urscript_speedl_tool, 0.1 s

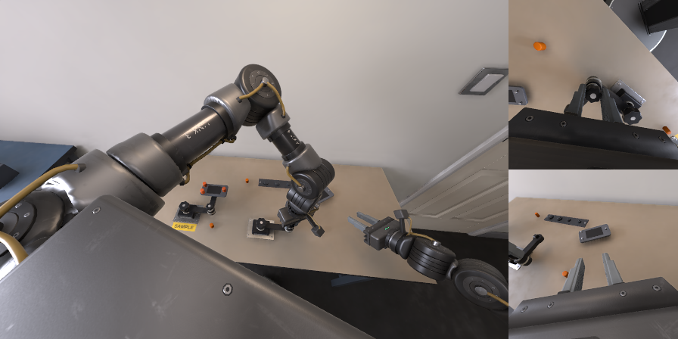R 370 592 246, -34 57 75, 91 -1 42, 34. L 136 620 233, 0 100 -1, -94 0 -33, 28. Head 25 52. Camera 704, 0 78 62, 100 0 0

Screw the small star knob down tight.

speedl(in_tool([0.000, 0.000, 0.000, 0.00, 0.00, 0.00]), a=5) # right
rq_move(177) # right
speedl(in_tool([0.001, -0.004, 0.001, 0.01, -0.03, 1.54]), a=5) # left
rq_move(205) # left
set_head([0.00, 0.00])
